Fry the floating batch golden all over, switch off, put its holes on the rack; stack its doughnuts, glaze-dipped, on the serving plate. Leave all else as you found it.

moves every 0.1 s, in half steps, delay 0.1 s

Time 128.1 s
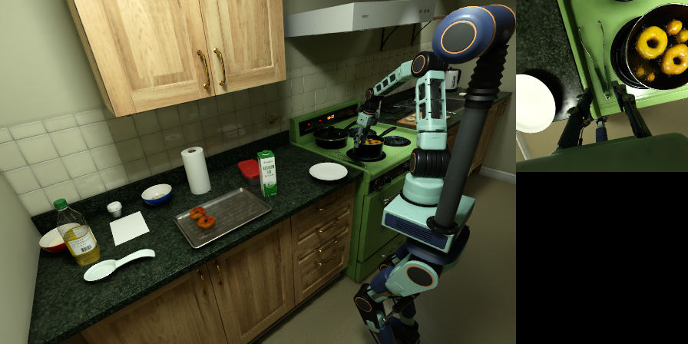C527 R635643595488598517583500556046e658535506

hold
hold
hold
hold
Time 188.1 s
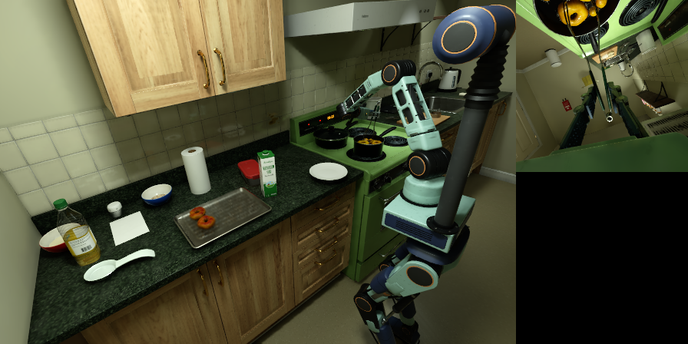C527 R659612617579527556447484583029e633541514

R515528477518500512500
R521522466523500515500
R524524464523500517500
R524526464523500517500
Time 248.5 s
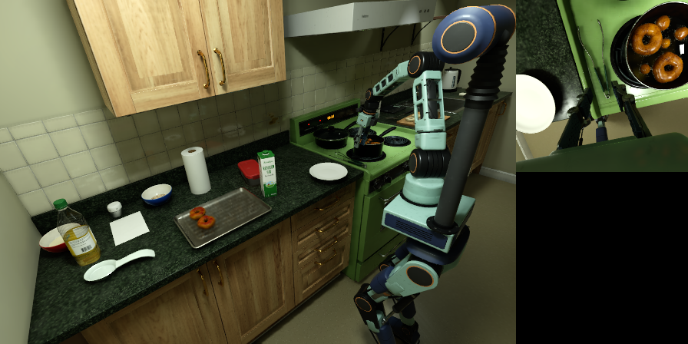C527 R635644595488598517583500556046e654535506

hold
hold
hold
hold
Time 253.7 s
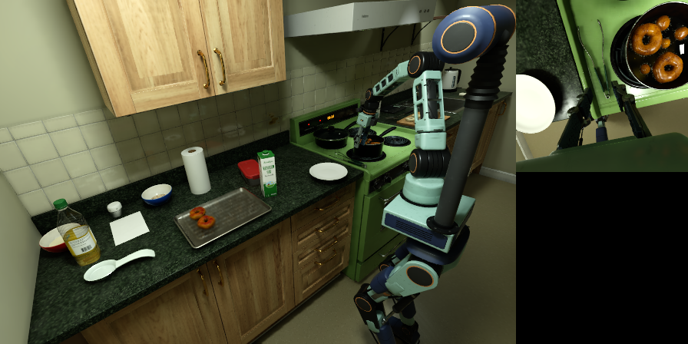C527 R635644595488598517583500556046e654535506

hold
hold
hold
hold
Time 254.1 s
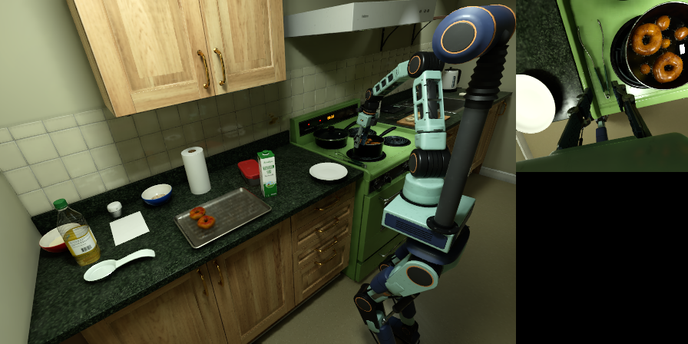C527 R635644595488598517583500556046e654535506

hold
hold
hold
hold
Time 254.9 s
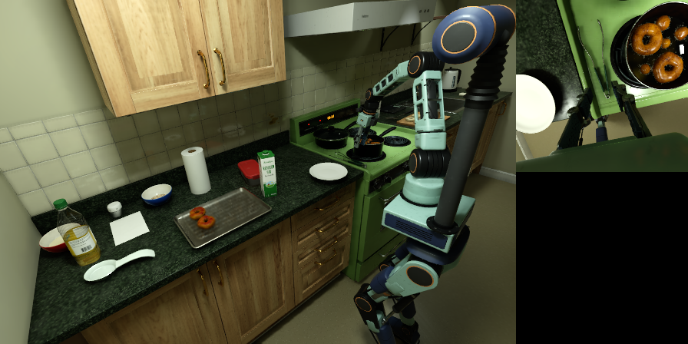C527 R635644595488598517583500556046e654535506

hold
hold
hold
hold
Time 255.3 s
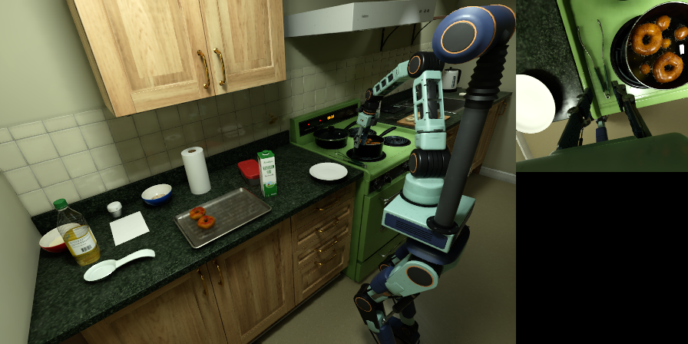C527 R635644595488598517583500556046e654535506

hold
hold
hold
hold
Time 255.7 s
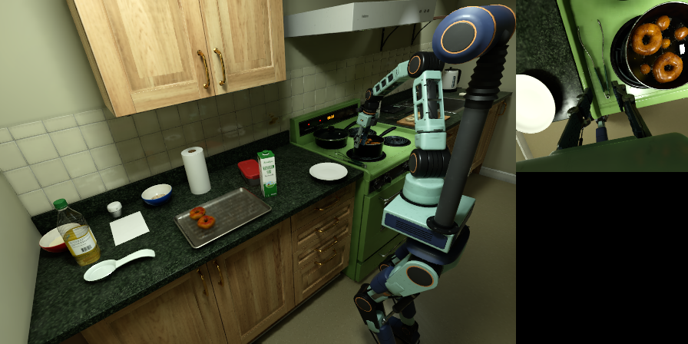C527 R635644595488598517583500556046e654535506

hold
hold
hold
hold
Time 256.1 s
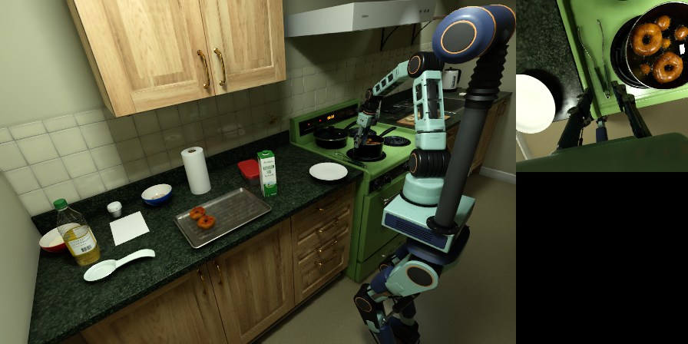C527 R635644595488598517583500556046e654535506

hold
hold
hold
hold
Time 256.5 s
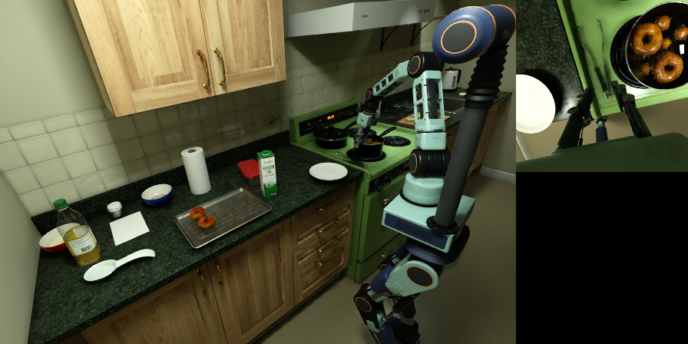C527 R635644595488598517583500556046e654535506

hold
hold
hold
hold
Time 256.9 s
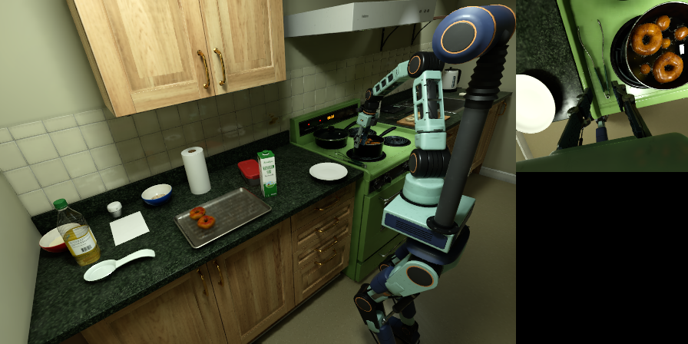C527 R635644595488598517583500556046e654535506

hold
hold
hold
hold
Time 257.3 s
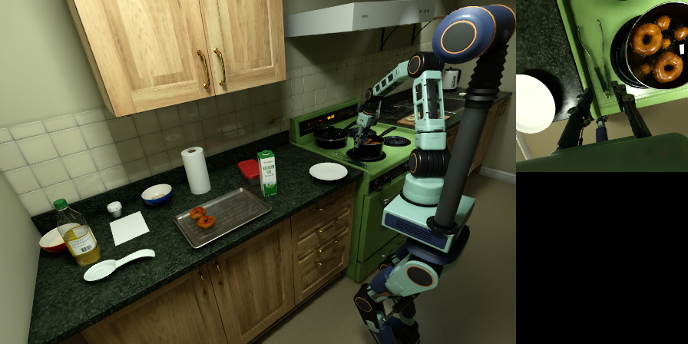C527 R635644595488598517583500556046e654535506

hold
hold
hold
hold
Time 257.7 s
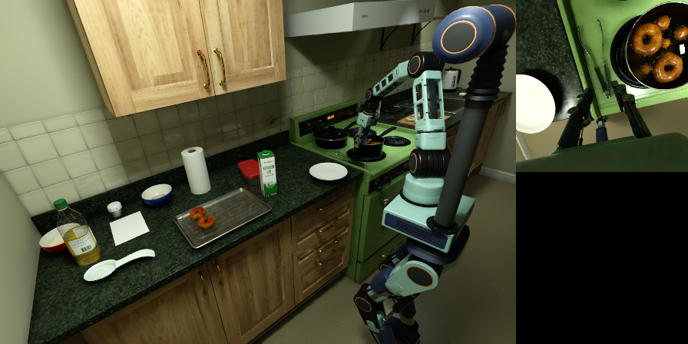C527 R635644595488598517583500556046e654535506

hold
hold
hold
hold
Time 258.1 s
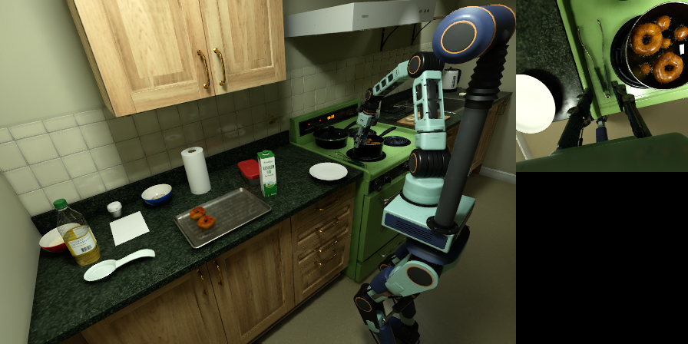C527 R635644595488598517583500556046e654535506

hold
hold
hold
hold
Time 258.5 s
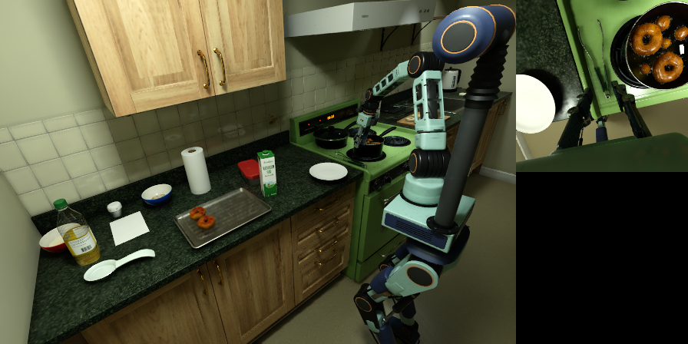C527 R635644595488598517583500556046e654535506

hold
hold
hold
hold
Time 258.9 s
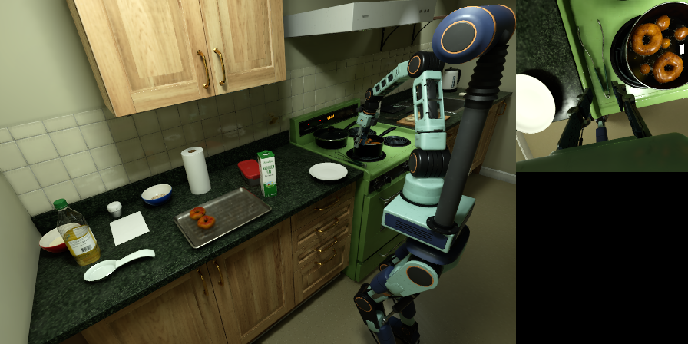C527 R635644595488598517583500556046e654535506

hold
hold
hold
hold
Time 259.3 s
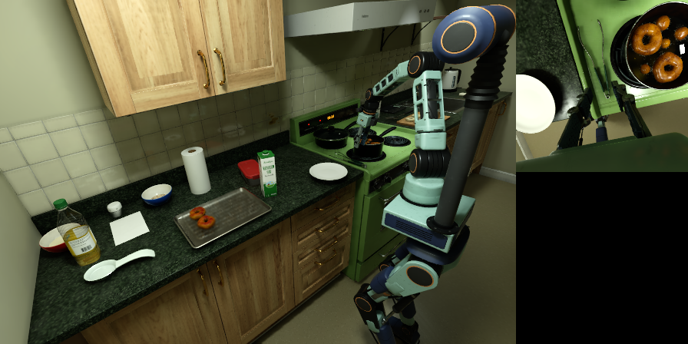C527 R635644595488598517583500556046e654535506

hold
hold
hold
hold
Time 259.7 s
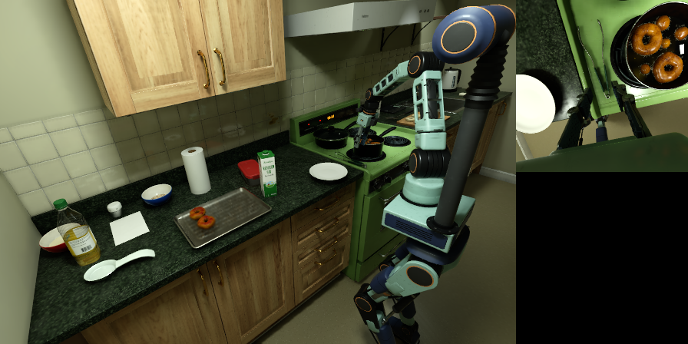C527 R635644595488598517583500556046e654535506

hold
hold
hold
hold
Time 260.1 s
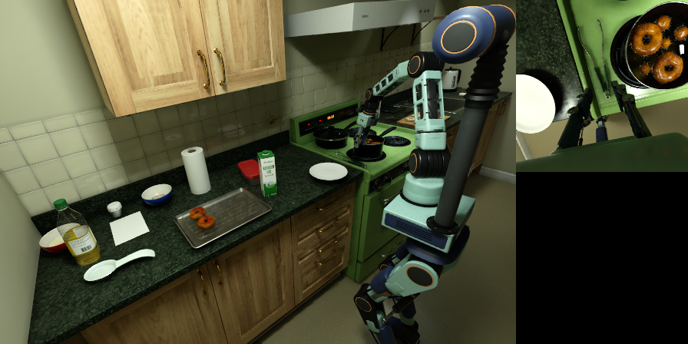C527 R635644595488598517583500556046e654535506

hold
hold
hold
hold
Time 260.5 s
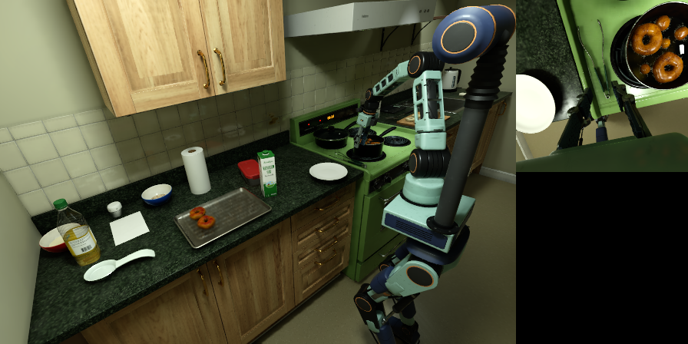C527 R635644595488598517583500556046e654535506

hold
hold
hold
hold
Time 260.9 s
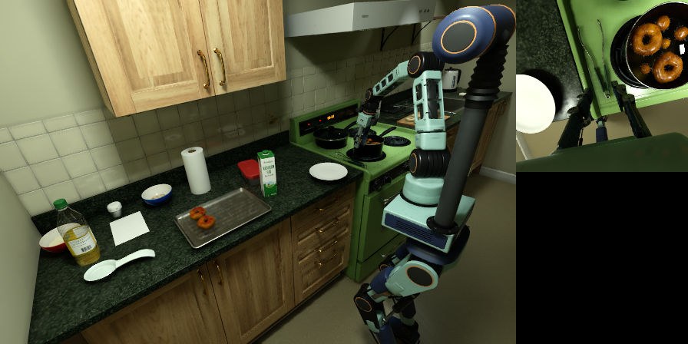C527 R635644595488598517583500556046e654535506

hold
hold
hold
hold
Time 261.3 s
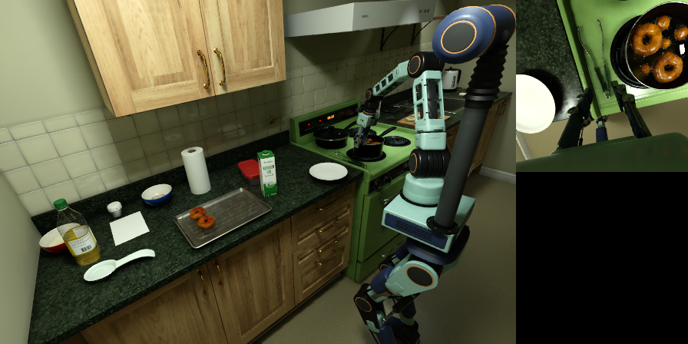C527 R635644595488598517583500556046e654535506

hold
hold
hold
hold
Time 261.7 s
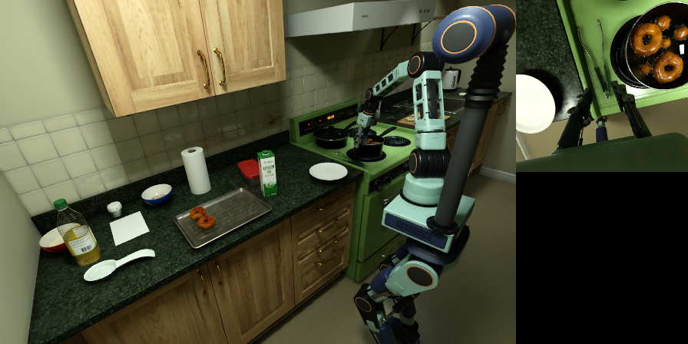C527 R635644595488598517583500556046e654535506

hold
hold
hold
hold
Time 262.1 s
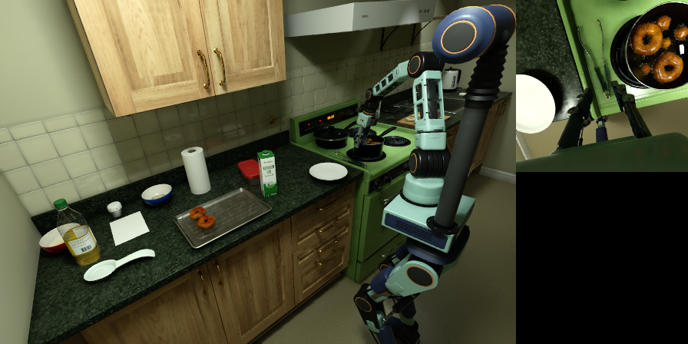C527 R635644595488598517583500556046e654535506

hold
hold
hold
hold
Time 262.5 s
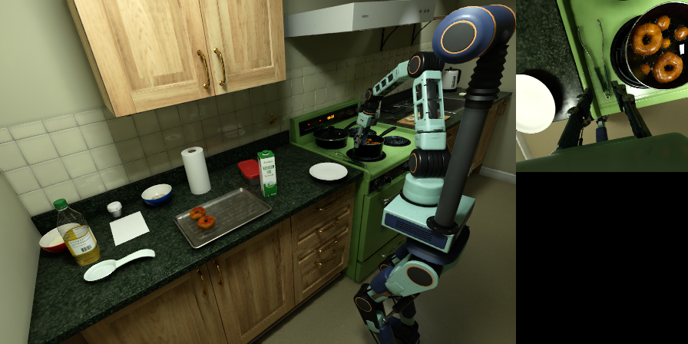C527 R635644595488598517583500556046e654535506

hold
hold
hold
hold
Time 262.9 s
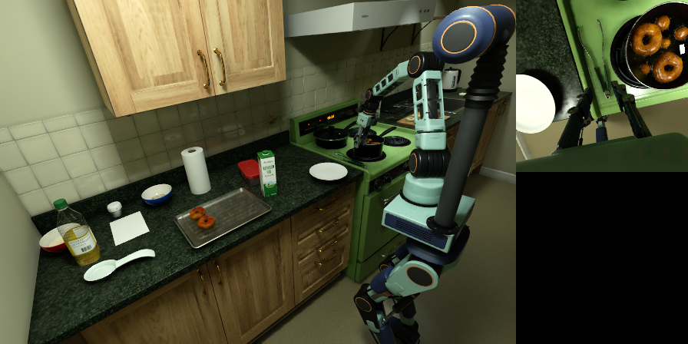C527 R635644595488598517583500556046e654535506

hold
hold
hold
hold
